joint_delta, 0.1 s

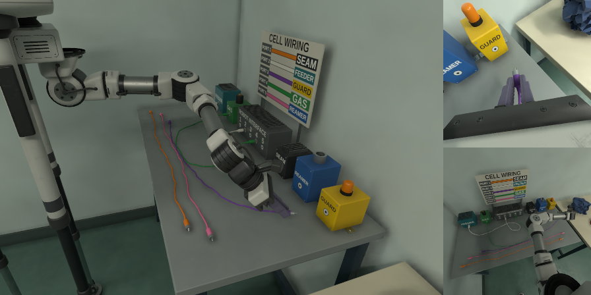R joints 16 90 103 88 136 65 -84, 648 -580 83, 57 -43 -70, -60 -80 0, 13. Torso joints 687. Base. Camera 190 -971 583, 48 74 -48, 85 -53 3

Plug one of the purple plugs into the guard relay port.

R547481498410501540461487 B500500500
